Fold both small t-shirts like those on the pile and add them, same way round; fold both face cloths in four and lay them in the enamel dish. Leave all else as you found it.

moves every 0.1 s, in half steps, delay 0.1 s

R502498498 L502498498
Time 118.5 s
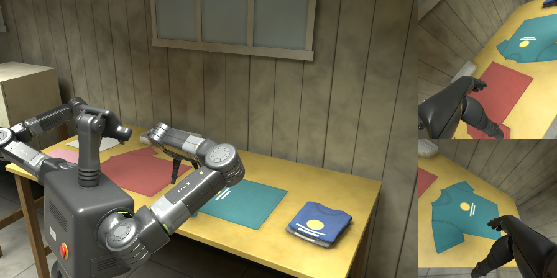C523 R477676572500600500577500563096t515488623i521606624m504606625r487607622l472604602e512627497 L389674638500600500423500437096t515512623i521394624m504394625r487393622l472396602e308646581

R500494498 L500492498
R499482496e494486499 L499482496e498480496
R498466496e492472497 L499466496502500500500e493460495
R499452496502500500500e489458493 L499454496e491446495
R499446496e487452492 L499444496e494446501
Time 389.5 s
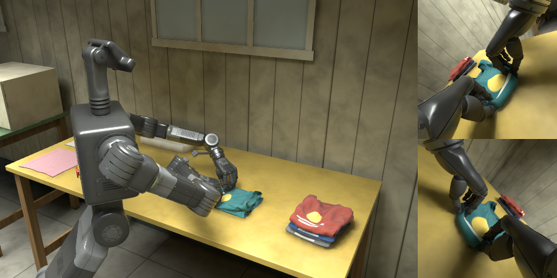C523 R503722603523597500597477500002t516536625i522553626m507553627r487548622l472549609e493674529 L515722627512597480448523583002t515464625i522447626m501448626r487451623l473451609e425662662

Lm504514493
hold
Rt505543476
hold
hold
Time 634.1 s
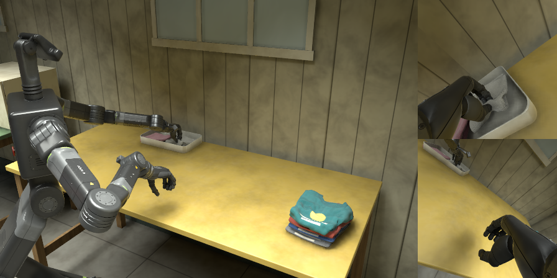C523 R451699585510598514560482578030t515524625i521569626m504569625r488570621l473572609e424653481 L450718750514596524452528417002t511459623i521444625m504441626r487447623l472448609e356661700

L500510498496500502500
L498506498
L498500500498500500500
hold
L498498500
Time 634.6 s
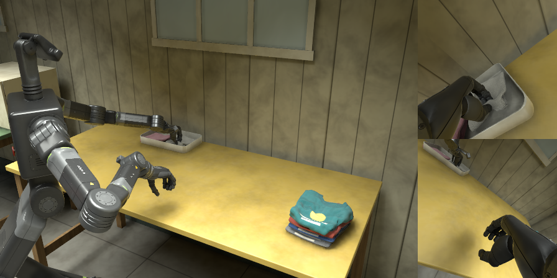C523 R451699585510598514560482578030t515524625i521569626m504569625r488570621l473572609e424653481 L450719749513597522452526416002t511459623i521444625m504441626r487447623l472448609e357661700

hold
Lt509465481i498522490m500513494r501502499l500499500
L498496500t506479491i499513495m500509497r501499499l500497500
Lt504500500i499500499m500501499r500494499l500493500
L500494500t504507501i499496500m500499500r500493499l500492500
L500494500t505508501i499495500m500498499r500493499l501494500
Lt504509500i500494499m500496499r500494500l500493500
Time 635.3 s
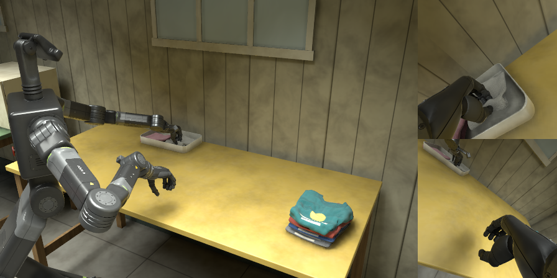C523 R451699585510598514560482578030t515524625i521569626m504569625r488570621l473572609e424653481 L450719750513597522452526416011t514466624i521440626m504440626r487440621l472439609e357661700

L498494500t503506500l500495500
Lt500505500i500495500m500495500r500495500l500493500
L498488500t499502500
L498478500
L498466500
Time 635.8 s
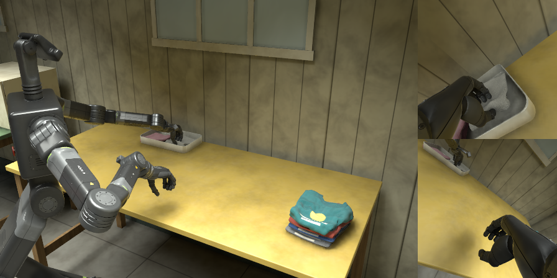C523 R451699585510598514560482578030t515524625i521569626m504569625r488570621l473572609e424653481 L450716750513597522452526416024t515473624i521434625m504434625r487433621l472431609e356660701

L496462501502500500500
L494460503
L494462503502500498500
L489464507502500498500
L481464512
